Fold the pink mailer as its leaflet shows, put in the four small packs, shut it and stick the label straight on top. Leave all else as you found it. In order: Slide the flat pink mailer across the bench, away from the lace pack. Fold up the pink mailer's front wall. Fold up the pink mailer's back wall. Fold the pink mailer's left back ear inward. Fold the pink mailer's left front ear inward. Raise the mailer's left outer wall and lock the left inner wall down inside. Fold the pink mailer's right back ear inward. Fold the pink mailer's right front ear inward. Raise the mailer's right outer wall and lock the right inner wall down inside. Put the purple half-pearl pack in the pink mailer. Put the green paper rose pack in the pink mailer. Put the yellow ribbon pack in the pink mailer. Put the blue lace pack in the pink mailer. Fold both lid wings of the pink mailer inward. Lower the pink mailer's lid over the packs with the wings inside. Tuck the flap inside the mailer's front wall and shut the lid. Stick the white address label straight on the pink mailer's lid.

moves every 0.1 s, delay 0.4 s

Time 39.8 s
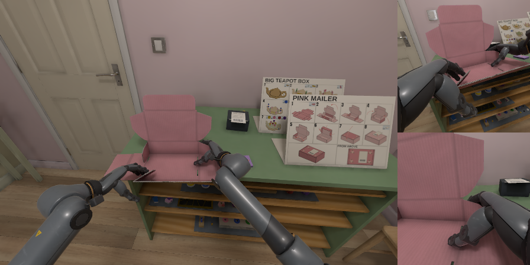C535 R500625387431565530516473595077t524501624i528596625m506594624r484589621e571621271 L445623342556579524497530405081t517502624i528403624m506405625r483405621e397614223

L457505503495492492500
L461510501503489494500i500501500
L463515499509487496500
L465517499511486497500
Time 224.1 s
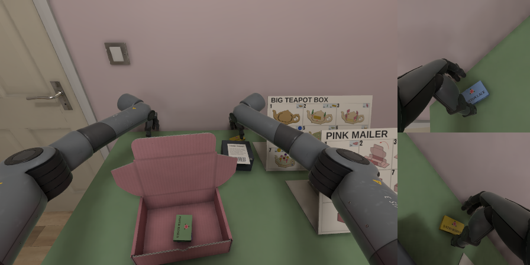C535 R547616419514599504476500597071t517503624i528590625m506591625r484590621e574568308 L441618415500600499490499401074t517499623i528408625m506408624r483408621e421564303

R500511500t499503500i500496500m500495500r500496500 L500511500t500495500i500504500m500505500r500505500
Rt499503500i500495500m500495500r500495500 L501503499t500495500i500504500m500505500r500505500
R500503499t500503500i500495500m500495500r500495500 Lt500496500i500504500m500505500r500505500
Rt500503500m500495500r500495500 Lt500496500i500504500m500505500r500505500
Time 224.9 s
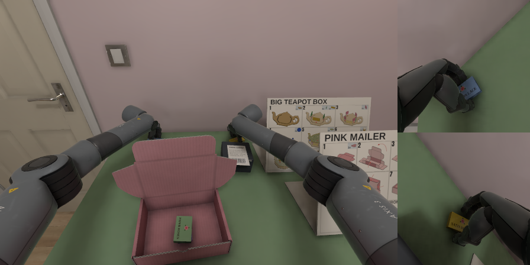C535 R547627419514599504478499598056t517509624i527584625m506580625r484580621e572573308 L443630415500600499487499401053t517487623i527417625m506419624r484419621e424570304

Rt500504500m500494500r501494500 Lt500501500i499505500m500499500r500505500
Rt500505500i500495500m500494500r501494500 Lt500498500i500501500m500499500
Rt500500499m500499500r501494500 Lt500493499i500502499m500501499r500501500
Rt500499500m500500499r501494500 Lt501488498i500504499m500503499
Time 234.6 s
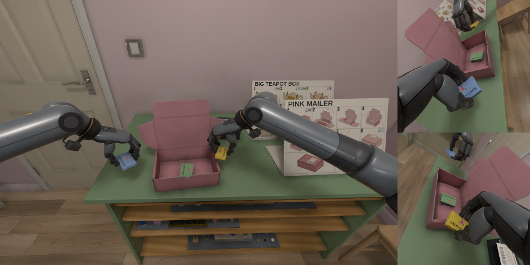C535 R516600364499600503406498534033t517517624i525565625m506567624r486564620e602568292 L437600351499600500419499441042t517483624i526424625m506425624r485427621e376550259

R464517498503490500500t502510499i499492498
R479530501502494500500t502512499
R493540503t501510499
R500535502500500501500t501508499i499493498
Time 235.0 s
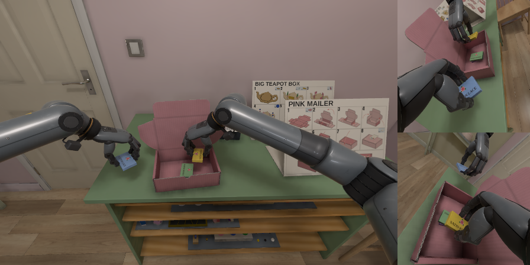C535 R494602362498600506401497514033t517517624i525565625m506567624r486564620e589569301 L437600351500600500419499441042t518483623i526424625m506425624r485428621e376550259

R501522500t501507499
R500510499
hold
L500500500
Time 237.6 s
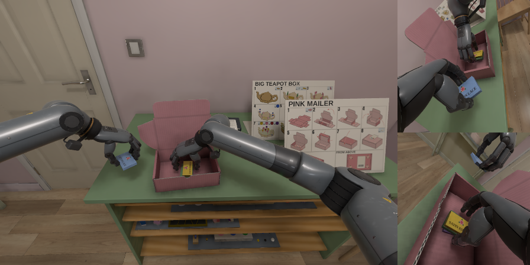C535 R486620363497600508400496507063t517505624i527585625m506584625r484584621e581578303 L437600351500600499419499441042t517483623i526424625m506425624r485428621e377550259

R501488499
R503467498
R509455498500498500500
R517456499500496499500
R527464501500494499500 L511500502500503500500
R538471504499490499500 L531502507500507500500
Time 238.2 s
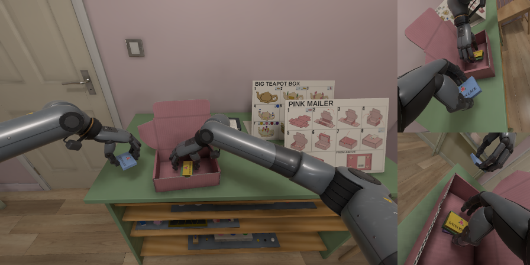C535 R486618363497600508400496507062t517507624i527586625m506586624r484586621e581577303 L437600351500600499419499441042t517483623i526424625m506425624r485428621e377550259

R545476506499488499500e515485495 L545503510500509500500
R547478506499488499500 L548503511500509500500
R546477506499488499500 L548503511501509500500e520510534
R545477506499488499500 L547502510501509500500
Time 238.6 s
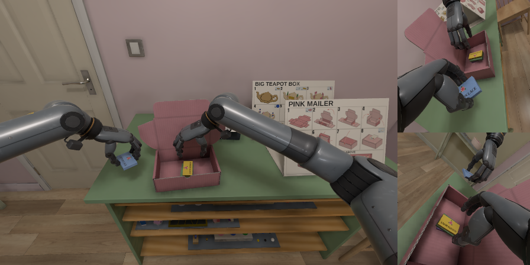C535 R492601362497600509400497503062t517507624i527586625m506586624r484586621e585570303 L437600351500600499419500442042t517483623i526424625m506425624r485428621e377551261

R539478508500488499500 L547502510501509500500
R530481510501487498500 L547503510500509500500
R519484513504486497500 L545506509500509500500
R508488513508485497500 L540509509501508499500
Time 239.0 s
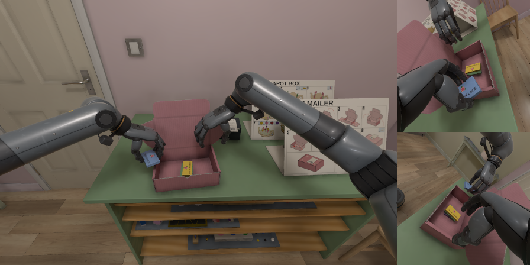C535 R514589365497600508402498483062t517507624i527586625m506586624r484586621e591564301 L459602356500600499411500455042t517483623i526424625m506425624r485428621e384557275

R501490513510484497500 L528519508501506499500
R497491515510484496500 L514532506e513512508
R496491517510485496500 L503536504
R495491517510484497500 L499527502500500500500
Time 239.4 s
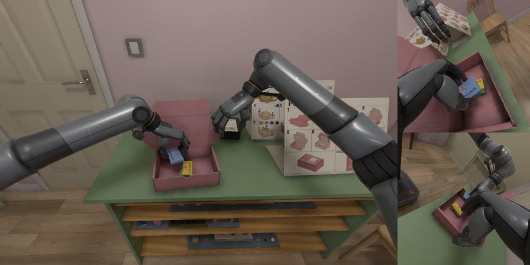C535 R527580369497599510407501463062t517507624i527586625m506586624r484586621e589559303 L480603361500600499405499468042t517483623i526424625m506425624r485428621e397561289

R496492517511484497500 L499515500
R497492518511485497500 L500505499
R498493513508488498500
R499496506
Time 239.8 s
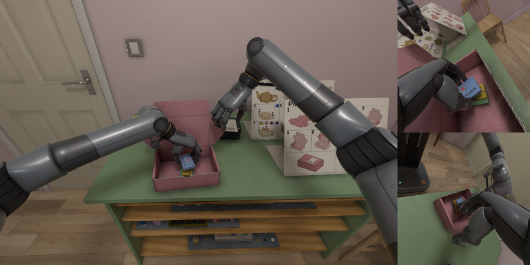C535 R527576376497597525419512443062t517507624i527586625m506586624r484586621e581554306 L488616363500600500404500473042t517483623i526424625m506425624r485428621e404567294

hold
hold
hold
hold
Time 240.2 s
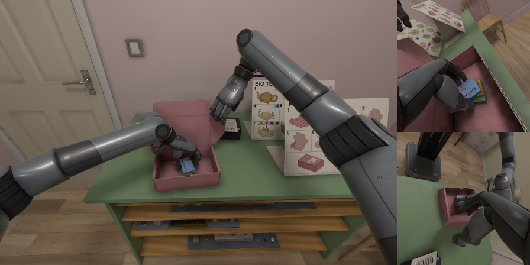C535 R525572384493592538434524429062t517507624i527586625m506586624r484586621e572550309 L488619364500600500404500473042t517483623i526424625m506425624r485428621e404569294

Lt500492500i500504500m500503499
Lt500497500i500501500m500501500
Lt500501500i500499500m500499500r500499500
Li500499500m500498500r500498500
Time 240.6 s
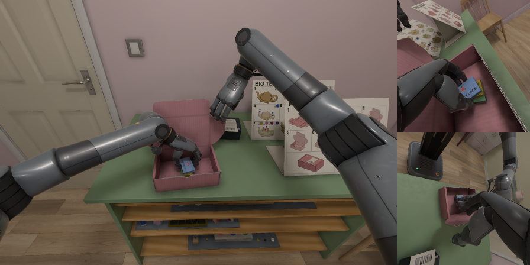C535 R525572385493592538434525429062t517507624i527586625m506586624r484586621e572549309 L488619363500600500404500473042t517483623i526424625m506425624r485428621e404569294

Lt500502500i500498500m500498500r500497500
Lt500502500i500497500m500497500r500497500
Lt500505500i501494500m500494500r499493500
Lt500507500i501492500m500492500r499489500
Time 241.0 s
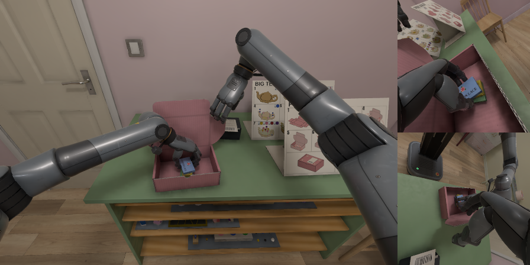C535 R525572385493592538434525429062t517507624i527586625m506586624r484586621e572549309 L488619363500600500404500473045t517485623i526423625m506424624r485427621e404569294

hold
Lt500503500i500497500m500496500
hold
hold
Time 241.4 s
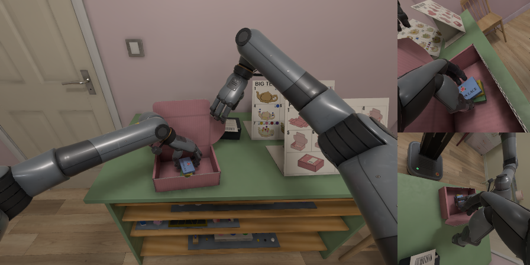C535 R525572385493592538434525429062t517507624i527586625m506586624r484586621e572549309 L488620363500600500404500473053t517488623i527418625m506419624r485421621e404569294

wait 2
L500496500
L499478498
L496460495
R500500499 L486457493501503500500
L474463493501506500500
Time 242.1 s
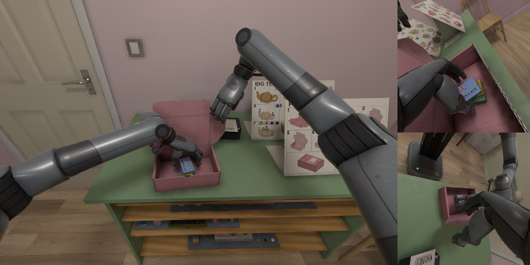C535 R525572385493592538434525429062t517507624i527586625m506586624r484586621e572549309 L488620363500600500404500473062t517493623i527414625m506414624r484414621e404569294

L464470493501508500500e481484486
L457476492501509500500
L455478492502509500500
L454478492502510501500
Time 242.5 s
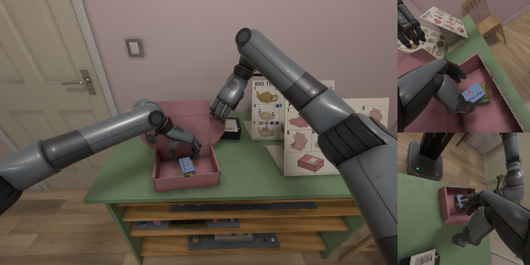C535 R525572384493592538434525429062t517507624i527586625m506586624r484586621e572549309 L485606362500600500403500475062t517493623i527414625m506414624r484414621e401564292

L454477492502510501500
L457478494501510500500
L465480500502511501500
L475483506504513503500
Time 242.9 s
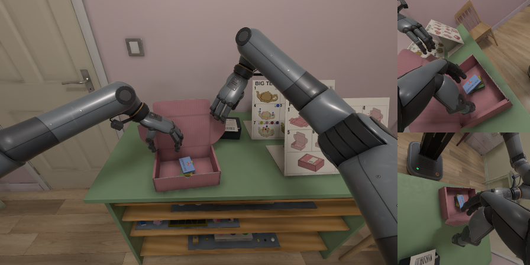C535 R525572384493592538434525429062t517507624i527586625m506586624r484586621e572549309 L467594359501600504401501487062t517493623i527414625m506414624r484414621e392558285

L486487510506514505500e507491507
L494490512508515506500e510492512
L497491514509516506500
L498492515509516505500
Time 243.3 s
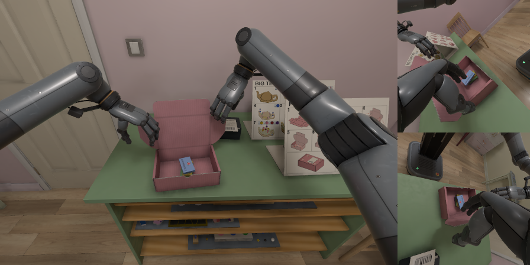C535 R525572385493592538434525429062t517507624i527586625m506586624r484586621e572549309 L449584357501600507400501503062t517493623i527414625m506414624r484414621e388555280

L498492517509516505500
L499492518509515506500
L499491518509515506500
L498492516509515506500
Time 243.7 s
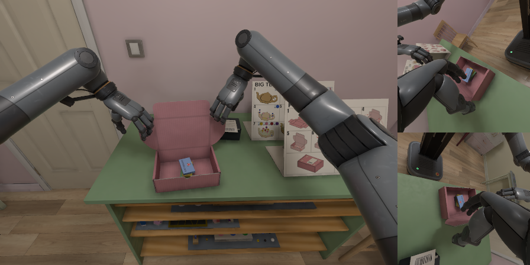C535 R525573384493592538434525429062t517507624i527586625m506586624r484586621e572550309 L445580362497598519404492526062t517493623i527414625m506414624r484414621e392553285

L499495510506509504500
hold
L499499500500500500500
hold
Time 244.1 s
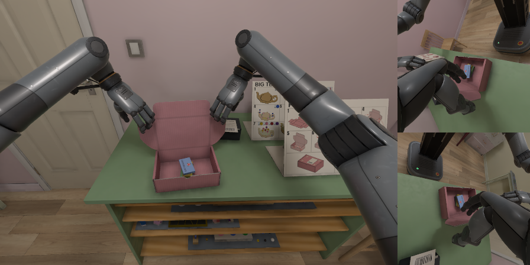C535 R525573384493592538434525429062t517507624i527586625m506586624r484586621e573550309 L444576370496594533414480546062t517493623i527414625m506414624r484414621e398551291

hold
R491505501501496498500t500502500i500499500m500497500r500497500 L509505503500503501500t500496500i500502500m500503500r500503500
R482510501501493497500t500504500i500497500m500495500r500495500 L517510506500507503500t500493500i500504500m500505500r500505500
R480512502500492496500m500495500r500495500 L519513507499508504500i500504500m500505500
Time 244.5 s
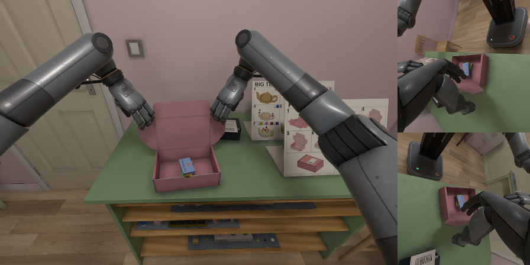C535 R525573384493592538434525429062t517507624i527586625m506586624r484586621e573550309 L444575373495592538418474552062t517493623i527414625m506414624r484414621e401550292

R483513503500493496500t500504500i500496500m500495500r500495500 L516513507499508503500t500495500i500505500m500505500r500505500
R488514502501495498500t500504500i500497500m500495500r500495500 L511514505t500496500i500504500m500505500r500505500
R495516501i500496500m500495500r500495500 L504516502i500505500m500505500r500505500
R500517500t500504500i500495500m500495500r500495500 L500517500t500497500i500505500m500505500r500505500
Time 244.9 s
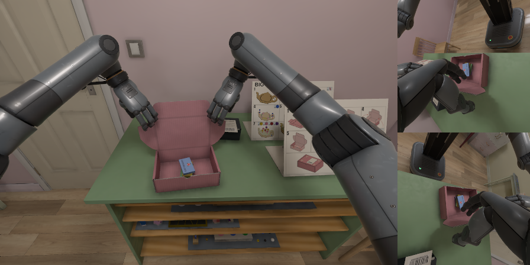C535 R521575385493592539439527426059t517509624i527585625m506583624r484583621e569550310 L447577375496592538422473556057t517489623i527416625m506416624r484417621e404551295

R501516499500501501500t500504500i500495500m500495500r500495500 L500516499501499500500t500497500i499505500m500505500r500505500e494505497
R501510496498507503500t500504500i499494500m500495500r500495500e514507498 L500511497500493497500t500496500i499506500m500505500r500505500e489504492
R501503493497513505500t500504500i499494500m500495500r500495500 L501503493499487494500t500496500i499506500m500505500r500505500
R501499491497516506500t500499500i499493500m500495500r500499500 L502499490499484493500t500501500i499506500m500505500r500501500
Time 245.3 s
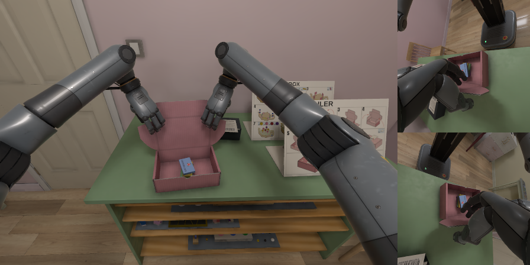C535 R516582386494592539445529421049t517514624i527581625m506577624r485577621e563551311 L452584377496593537427472562045t517484623i526421625m506423624r485423621e408553298

R501498490497517507500i499493500m500495500r500501500 L502498489499483493500i499506500m500505500
R500498490498517507500i499493500m500495500 L503498491499482493500i499506500m500505500
R499499491498517506500i499493500m500495500 L504499492499483493500i499506500m500505500
R498499491498516506500i499493499m500495500 L504498491500484493500i499506499m500505500
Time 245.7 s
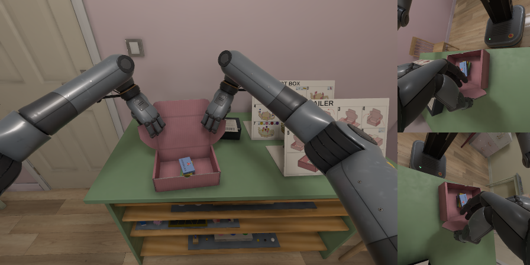C535 R516586384494593537437525427038t516517624i526574625m506571624r485572621e569555310 L452588375496593537420475554035t516481623i526429625m506429624r485427622e404555295

R498499490498516506500i499493499m500495500 L504499491500484494500i499507499m500505500
R497499491499515507500t502502500i499494500m500495500 L505499492500484494500m500505500
R496500492499515507500i500495500m500495500 L506500493501485494500i500504500m500505500
R496500492500515506500i500495500m500495500 L507501493502485494500i500504500m500505500
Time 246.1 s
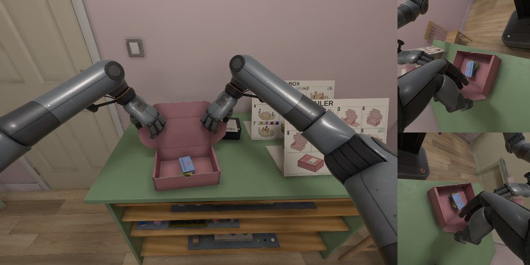C535 R516585380495594535418516445033t515515624i525565625m506565625r485575621e580560307 L454587371496594534406484532032t515484623i525436625m506435625r485426622e396557289

R495501491500515506500i499494500m500495500e518505489 L508501493502485494500i500504500m500505500e487498486
R494501491500514506500m500495500 L508501493502487494500i500504500m500505500
R494501492501512505500t502509499i500498498m500500499r500499500 L508501494502488495500t503493500i500501500m500501500r500501500
R493501493501510504500t502516498i500496497m500499498r500498500 L508502496502490496500t503485498i500503498m500501498r500502499
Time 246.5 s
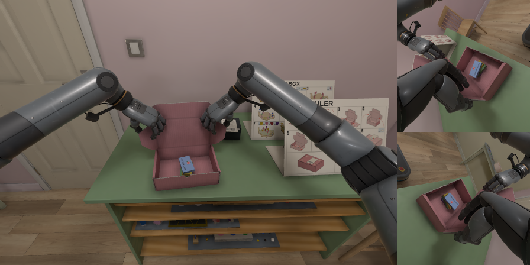C535 R515585376494594534407507465027t515515624i524557625m506558625r485574621e588564303 L456587368495594534401492508026t514485623i524443624m506441625r485427622e390558283

R493502494501508504500t503523496i499493496m500498498r500498500 L508502496502491497500t503478496i499507496m500502497r500503499
R494502494501506503500t502521495m500497498r500497499 L507502496502493498500t503479496i499507497m500503498
R497502495501504502500t502517496i499493498m500495499 L504502496502496498500t502483496i499507498m500504499
R499502496502503502500i499494498m500495499r500498500 L502502496502498499500i500505499m500504500r500501500
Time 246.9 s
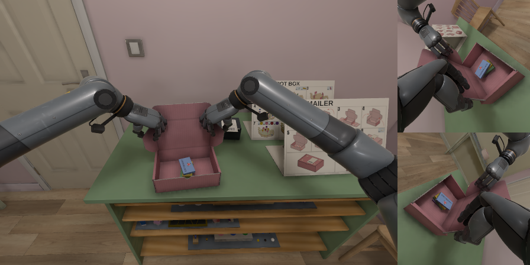C535 R513585372494593535401500485020t515515624i524551625m506553624r485573621e595566299 L459587365495593535401500488021t515484623i524447624m506447625r485429621e386558277

R501503496503502501500i499492498m500496500 L501504496502498500500t501489497i499507498m500504500r500501500
R502507497506501501500t501513497i499492498m500496500r500499500 L500508496506499501500t501488497i499508498m500504500r500501500
R502512497510500502500t502514496i499491497m500495499r500498500 L499512496510500501500t502487496i499508497m500505499r500501500
R501517496514500502500t502516496m500495499 L499518496514500502500t502485496i499509497m500505499r500501500
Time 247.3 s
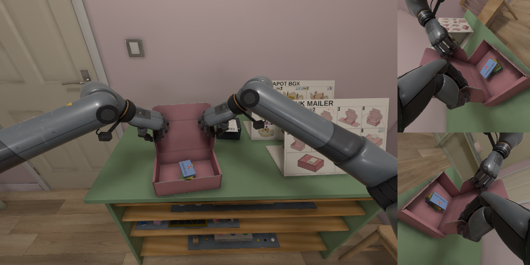C535 R511586370494593537400495495000t517532621i523546622m506550622r485570620e598568296 L462588363495592538403504477000t517468621i524453622m506450622r485431620e384558275

R501521496517500502500t502518495m500494498 L499522497517500503500t503484495m500506498
R500524498518500502500t503518495r500498500 L500525498518500503500
R500525500519500503500 L500526500518500502500
R500525502519500503500 L500526502518500502500
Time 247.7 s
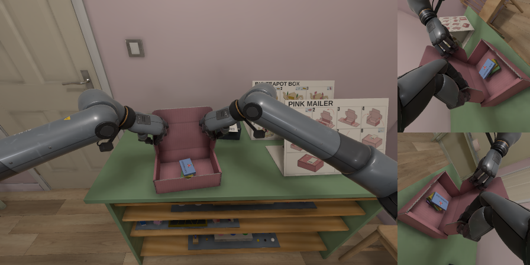C535 R511588369492588546400493497000t517531622i523544623m506548623r486568620e602571292 L462590362493588546403505476000t516469622i523455623m506452623r486432620e382559271

R500526502519500502500 L499527503519499503500
R500526504518500502500 L498527504518499502500
R500524505517500502500 L497526505516499502500
R501517504511500501500 L497518505510499502500
